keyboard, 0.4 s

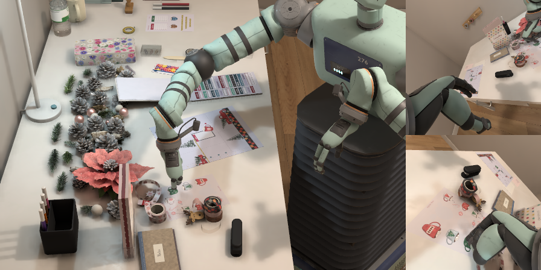R -64 1268 1320, 3 95 31, 9 31 -95, 0, tips 18 37 67, 14 40 105, 5 37 63. L 297 1059 1174, 0 100 0, 70 0 71, 57, tips 12 -4 104, 18 -74 105, 3 -74 105. Camera 1300, 0 64 77, 100 0 0

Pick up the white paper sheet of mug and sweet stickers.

R> d1 f4 w1 L> x1
